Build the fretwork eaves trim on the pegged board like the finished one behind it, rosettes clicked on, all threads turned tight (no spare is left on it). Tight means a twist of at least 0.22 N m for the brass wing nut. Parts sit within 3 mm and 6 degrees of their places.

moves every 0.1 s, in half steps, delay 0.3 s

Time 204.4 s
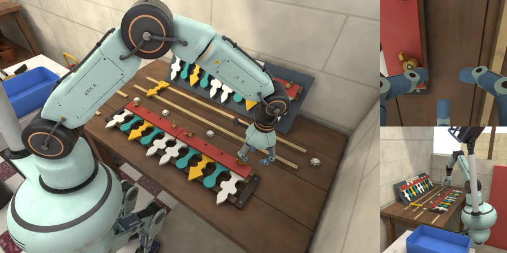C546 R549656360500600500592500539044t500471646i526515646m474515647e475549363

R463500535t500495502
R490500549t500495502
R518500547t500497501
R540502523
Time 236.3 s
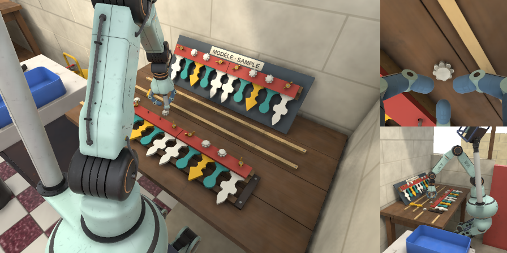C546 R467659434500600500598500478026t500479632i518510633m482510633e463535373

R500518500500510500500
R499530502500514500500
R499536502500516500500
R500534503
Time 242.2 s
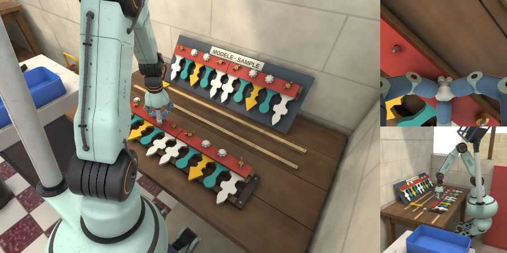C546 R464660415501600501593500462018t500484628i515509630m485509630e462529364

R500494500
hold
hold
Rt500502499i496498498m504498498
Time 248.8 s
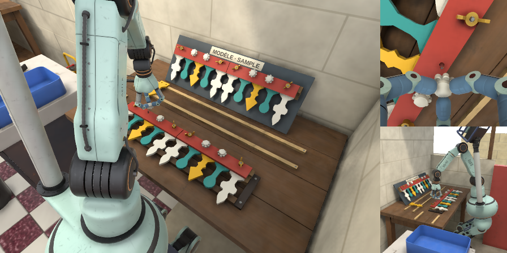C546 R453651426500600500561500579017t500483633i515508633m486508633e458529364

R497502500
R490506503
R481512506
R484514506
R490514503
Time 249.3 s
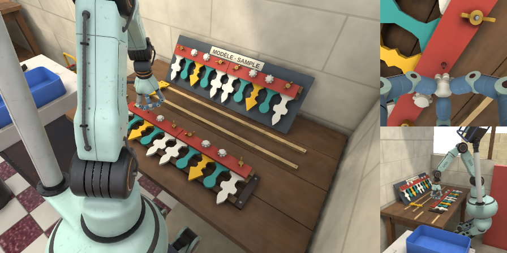C546 R453652425500600500560500580017t500483633i515508633m486508633e458529364

R497516500
R498518499
R500518500
R500514500
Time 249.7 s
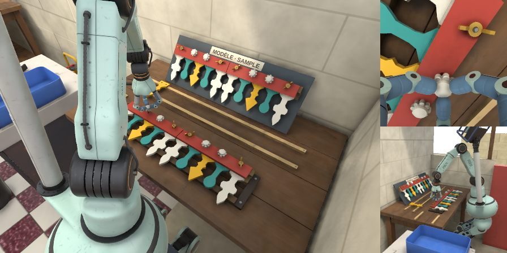C546 R450655426500600500560500580017t500483633i515508633m486508633e457530367

R500508500
hold
hold
R500512500
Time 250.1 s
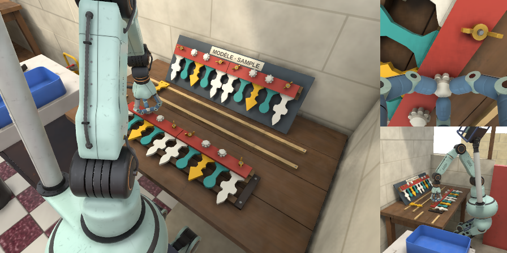C546 R450658426500600500560500580017t500483633i515508633m486508633e457531369

R500522500
R500530500
R500534500
R500534500
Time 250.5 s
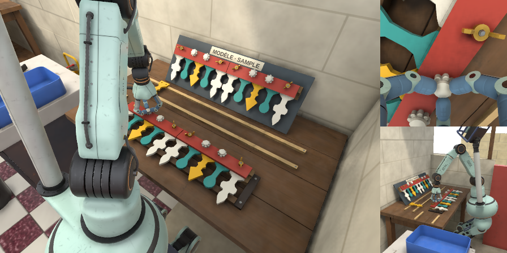C546 R450659426500600500560500580018t500482632i514508633m486508632e457532370

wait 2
R500522500
R500512500
R500502500
R500494500
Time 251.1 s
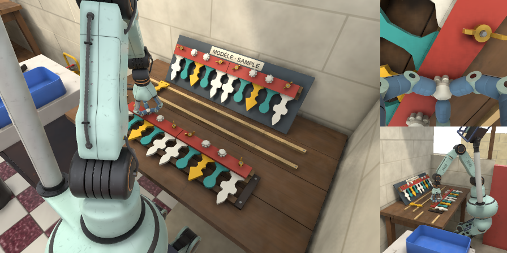C546 R450660426500600501560500580019t500482630i515508630m485508630e457532370

R500494500
hold
hold
Rt500503498i496498497m504498497
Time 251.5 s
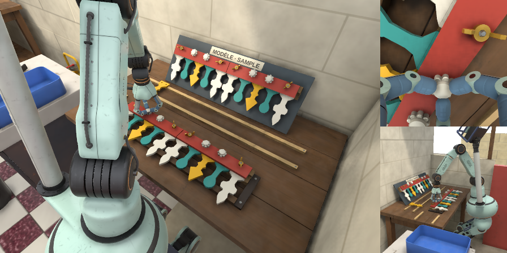C546 R450659426500600500560500580018t500482633i514508633m486508632e457532370

Rt500499500i500500499m500499500
Rt500498500i502501500m498501500
Rt500495500i504502500m496502500
Rt500492500i508505500m492505500
Rt500494500
Rt500497500m496503500
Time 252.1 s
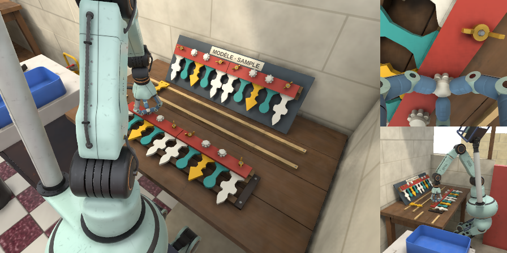C546 R450659426500600500560500580020t500481633i515508633m485508633e457532369

hold
hold
hold
R500492500
R500480503
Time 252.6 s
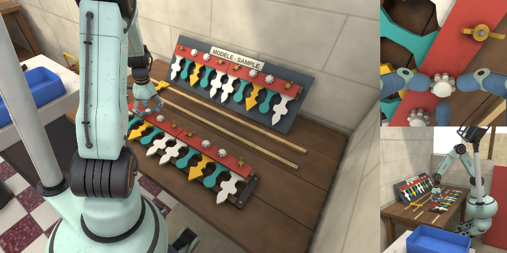C546 R450659426500600500560500580035t500474633i522513633m478512633e457532369

R500460500
R500436500
R500420490
R499414477
R500414463
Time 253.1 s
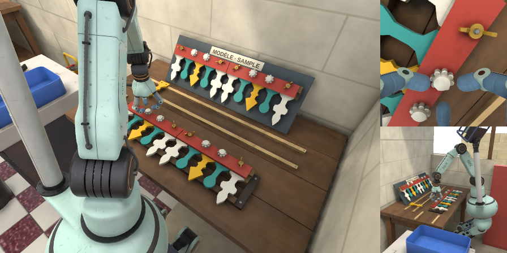C546 R450654426500600500561500580035t500474633i522513633m478512633e457530366

R499420450
R500420446
R500426448
R499438457
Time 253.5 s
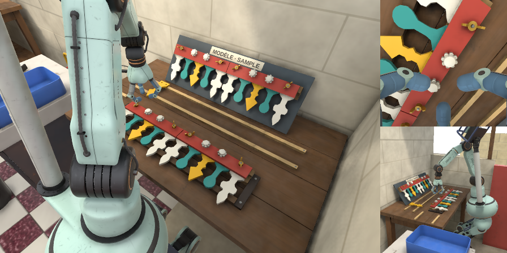C546 R450636421500600501560500580035t500474633i522513633m478512633e457523352

R499458470
R499478484
hold
hold
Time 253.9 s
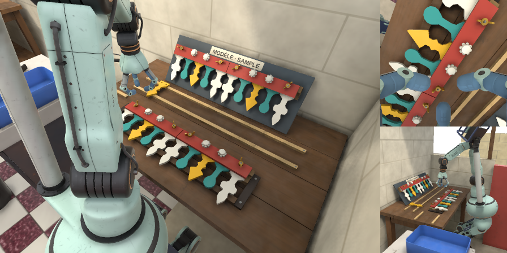C546 R450620410500600501561499580035t500474633i522513633m478512633e458518334

hold
hold
hold
hold
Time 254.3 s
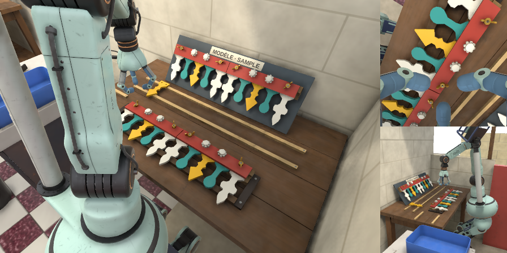C546 R450617408500600500561500580035t500474633i522513633m478512633e458517331

hold
hold
hold
hold
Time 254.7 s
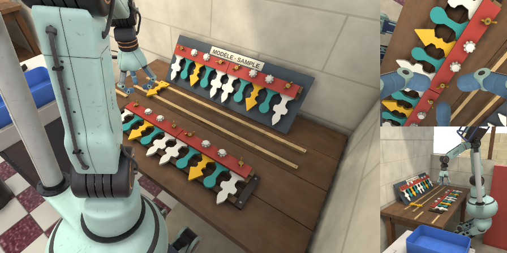C546 R450617408500600500561500580035t500474633i522513633m478512633e458517331

hold
hold
hold
hold
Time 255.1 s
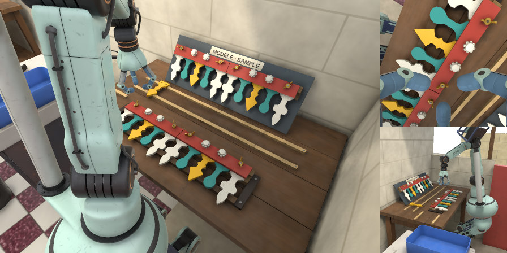C546 R450617408500600500561500580035t500474633i522513633m478512633e458517331

done
